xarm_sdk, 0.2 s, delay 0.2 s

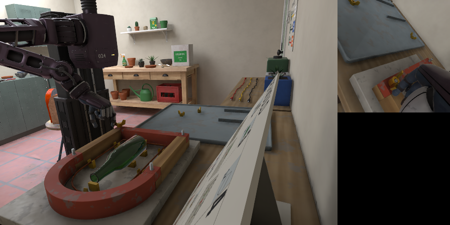R 343 -245 85, 0 0 -100, 82 57 0, 29, tips 13 11 105, 12 69 105, 6 37 62, -8 34 55, -18 33 50. Base. Camera 919 -683 321, -55 78 -29, 83 56 -6
arm.set_servo_cartesian([343.1, -244.6, 85.1, -179.8, -0.1, 124.6])
arm.set_gripper_position(305)
arm.move_thumb(12.9, 11.4, 104.7)
arm.move_index(11.8, 69.3, 105.1)
arm.move_middle(5.6, 36.6, 62.3)
arm.move_ring(-8.1, 33.8, 55.5)
arm.move_little(-17.8, 32.5, 49.8)
base.move(0.0, 0.0, 0.0)

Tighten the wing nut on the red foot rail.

arm.set_servo_cartesian([342.3, -213.9, 84.9, -179.8, -0.2, 124.7])
arm.set_gripper_position(280)
arm.move_thumb(13.0, 11.3, 104.9)
arm.move_index(12.8, 64.3, 105.1)
arm.move_middle(5.6, 36.6, 62.4)
arm.move_ring(-8.1, 33.8, 54.8)
arm.move_little(-17.7, 32.5, 50.0)
base.move(-0.1, 0.1, 0.0)
